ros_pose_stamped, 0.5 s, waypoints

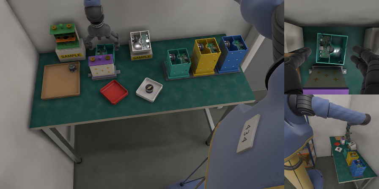R 725 -632 93, 6 -15 -99, -94 -34 0, 112, tips 0 -68 177, 15 66 178, -15 66 178. Base. Camera 286 126 980, 15 -50 -85, -96 -27 -1
pose: {position: {x: 0.7254, y: -0.6320, z: 0.0931}, orientation: {x: 0.816, y: -0.572, z: 0.066, w: 0.046}}
gripper: {position: 0.1120}
thumb: {thumb_x: 0.0000, thumb_y: -0.0682, thumb_z: 0.1768}
index: {index_x: 0.0152, index_y: 0.0664, index_z: 0.1779}
middle: {middle_x: -0.0152, middle_y: 0.0662, middle_z: 0.1780}
base: {forward: 0.0000, left: 0.0000, turn_left: 0.000}

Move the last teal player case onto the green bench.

pose: {position: {x: 0.7265, y: -0.6320, z: 0.0455}, orientation: {x: 0.805, y: -0.587, z: 0.066, w: 0.047}}
gripper: {position: 0.1123}
thumb: {thumb_x: 0.0000, thumb_y: -0.0680, thumb_z: 0.1768}
index: {index_x: 0.0152, index_y: 0.0672, index_z: 0.1778}
middle: {middle_x: -0.0152, middle_y: 0.0666, middle_z: 0.1780}
